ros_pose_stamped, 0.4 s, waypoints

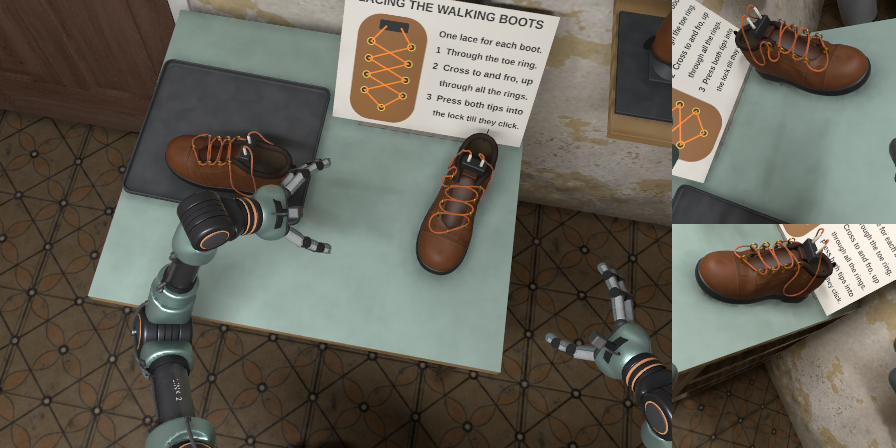R 561 -231 1019, 60 56 -57, 77 -24 59, 126, tips 0 -75 145, 12 74 146, -12 73 147. L 563 233 1019, 60 -55 -58, -80 -38 -46, 126, tips 0 75 146, 12 -74 146, -12 -74 147. Base. Camera 133 41 2144, 34 13 -93, 38 -93 1
right_pose: {position: {x: 0.5611, y: -0.2313, z: 1.0193}, orientation: {x: 0.636, y: 0.616, z: 0.464, w: 0.012}}
right_gripper: {position: 0.1261}
right_thumb: {thumb_x: 0.0000, thumb_y: -0.0749, thumb_z: 0.1451}
right_index: {index_x: 0.0115, index_y: 0.0736, index_z: 0.1464}
right_middle: {middle_x: -0.0115, middle_y: 0.0734, middle_z: 0.1465}
left_pose: {position: {x: 0.5631, y: 0.2332, z: 1.0191}, orientation: {x: 0.694, y: -0.554, z: 0.458, w: 0.031}}
left_gripper: {position: 0.1261}
left_thumb: {thumb_x: 0.0000, thumb_y: 0.0746, thumb_z: 0.1460}
left_index: {index_x: 0.0115, index_y: -0.0742, index_z: 0.1463}
left_middle: {middle_x: -0.0115, middle_y: -0.0738, middle_z: 0.1467}
base: {forward: 0.0000, left: 0.0000, turn_left: 0.000}

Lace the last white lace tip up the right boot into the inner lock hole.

right_pose: {position: {x: 0.5614, y: -0.2329, z: 1.0194}, orientation: {x: 0.636, y: 0.616, z: 0.464, w: 0.012}}
right_thumb: {thumb_x: 0.0000, thumb_y: -0.0757, thumb_z: 0.1451}
right_index: {index_x: 0.0115, index_y: 0.0740, index_z: 0.1462}
right_middle: {middle_x: -0.0115, middle_y: 0.0738, middle_z: 0.1464}
left_pose: {position: {x: 0.5633, y: 0.2332, z: 1.0190}, orientation: {x: 0.694, y: -0.554, z: 0.458, w: 0.031}}
left_index: {index_x: 0.0115, index_y: -0.0738, index_z: 0.1461}
left_middle: {middle_x: -0.0115, middle_y: -0.0737, middle_z: 0.1468}
base: {forward: 0.0000, left: 0.0001, turn_left: 0.000}
